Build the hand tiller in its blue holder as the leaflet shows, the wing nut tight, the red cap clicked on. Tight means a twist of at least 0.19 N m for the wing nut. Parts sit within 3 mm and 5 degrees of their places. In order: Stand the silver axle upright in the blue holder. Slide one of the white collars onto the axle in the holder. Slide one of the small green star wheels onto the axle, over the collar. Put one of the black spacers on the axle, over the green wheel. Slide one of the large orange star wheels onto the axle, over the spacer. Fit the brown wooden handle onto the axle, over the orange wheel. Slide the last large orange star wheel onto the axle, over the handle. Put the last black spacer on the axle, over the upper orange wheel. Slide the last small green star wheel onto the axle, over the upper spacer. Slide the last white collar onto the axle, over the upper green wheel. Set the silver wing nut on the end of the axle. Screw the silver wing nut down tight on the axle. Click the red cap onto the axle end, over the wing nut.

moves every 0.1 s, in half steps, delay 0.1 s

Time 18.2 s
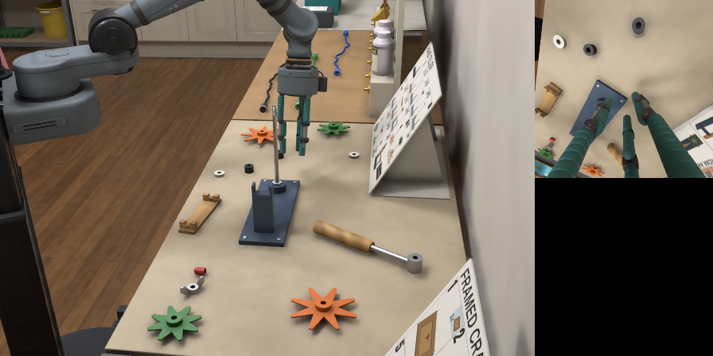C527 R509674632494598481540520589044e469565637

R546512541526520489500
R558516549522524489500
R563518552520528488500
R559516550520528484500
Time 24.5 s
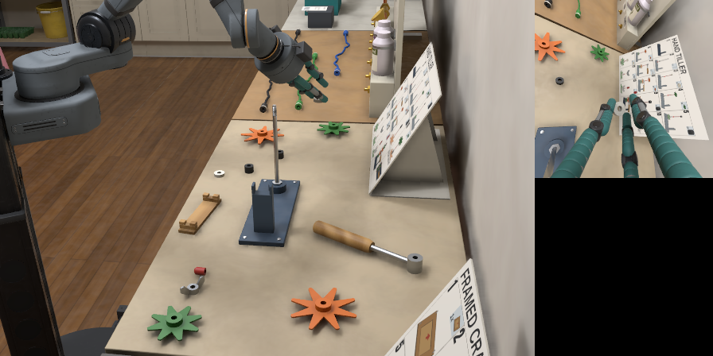C527 R522636628554567551548426546032e445544608

R435478419502490501500
R435480419500490500500
R440484427500490500500
R454488446501492503500
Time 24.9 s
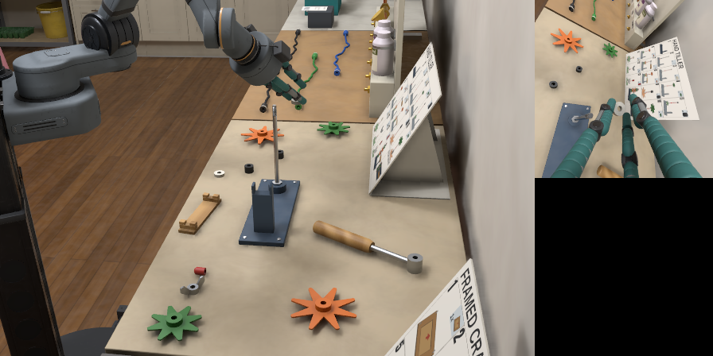C527 R508630611551567554545426549032e438539597

R469492465501494503500
R484496483
hold
hold
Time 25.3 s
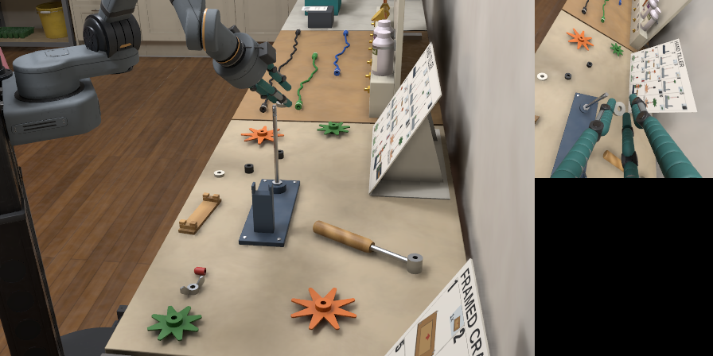C527 R501628603549567556543426551032e435538591

hold
hold
hold
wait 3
R494502511
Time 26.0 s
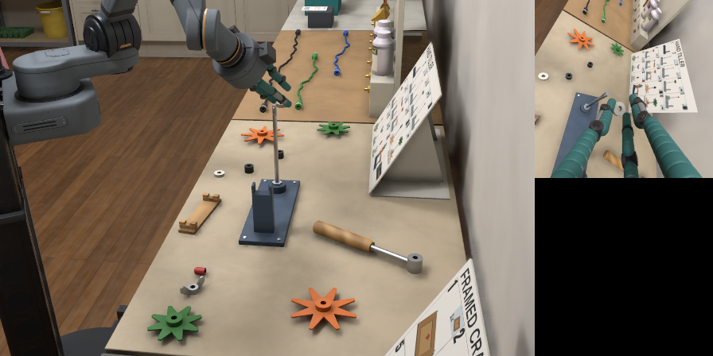C527 R501628603548567556543426551032e435538591

R488504523
R481506535
R478508540
R484508530
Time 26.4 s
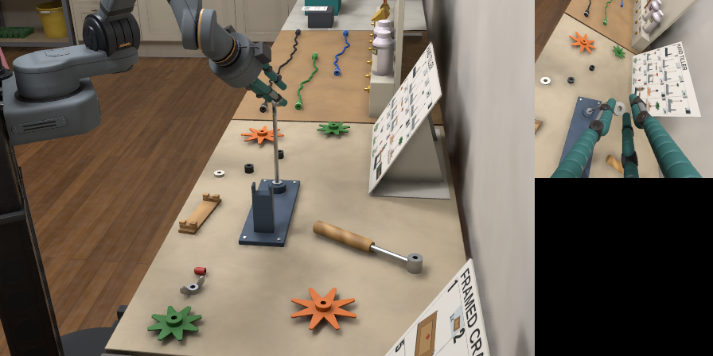C527 R498629608548567556543426551032e434537594

R492506514
hold
hold
R499500502
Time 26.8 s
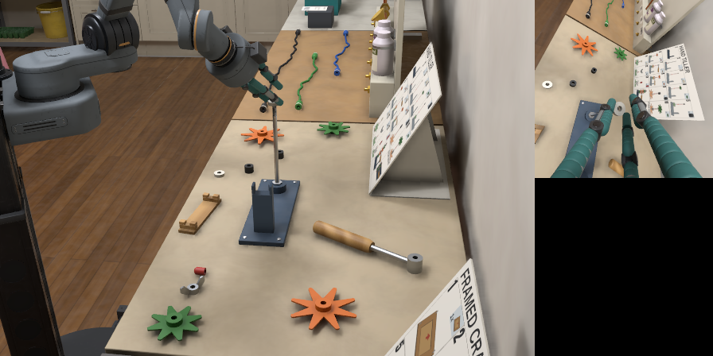C527 R496630611548567556543426551032e433536596

R499500502
hold
hold
R501502498
R503506499
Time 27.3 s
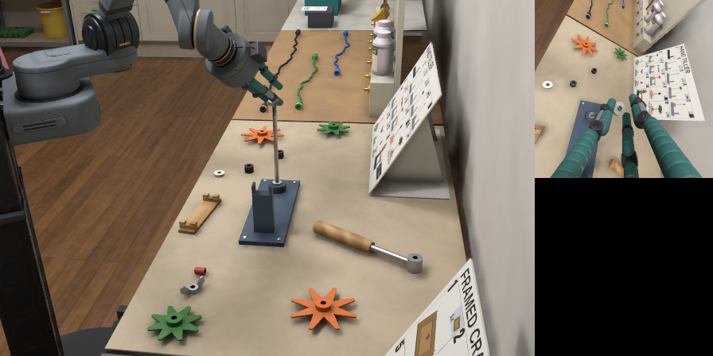C527 R496630611548567556543426551032e433536596

R504510500
R504512502
R500510500
R498508499
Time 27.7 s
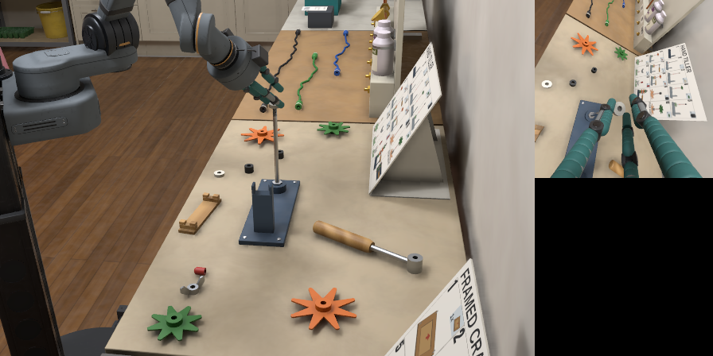C527 R497632611548567556543426551032e434537595

hold
hold
hold
R499506502496500503500
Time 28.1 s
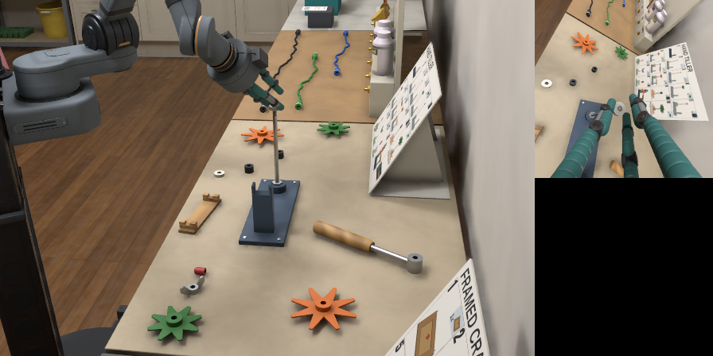C527 R496633611548567556543426551032e434538595

R501514503491500509500
R503526504483500516500
R503536504478500520500
R503540504473500524500
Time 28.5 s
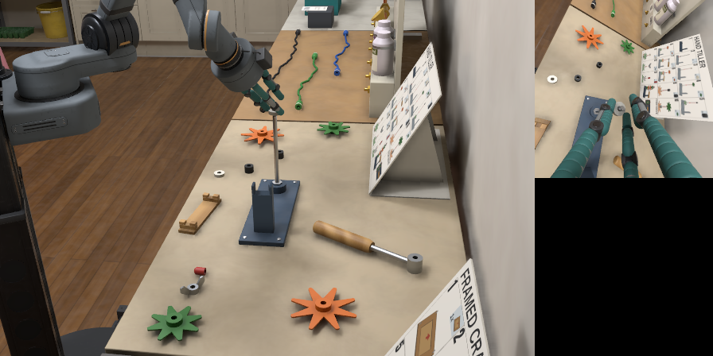C527 R497637612543575550549434557032e435537598

R503542504471500525500
R505540503469500524500
R503538504469500524500
R503536504471500525500
